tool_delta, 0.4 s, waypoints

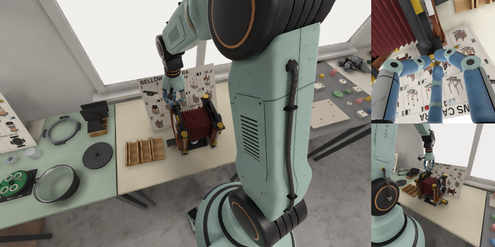R -47 509 471, 0 100 1, -82 0 57, 14, tips 0 -13 144, 19 0 145, -6 13 144. Base. Camera 771, 0 83 56, 100 0 0

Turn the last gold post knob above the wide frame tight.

R501500500500500498501t500521487i466491477m522478478
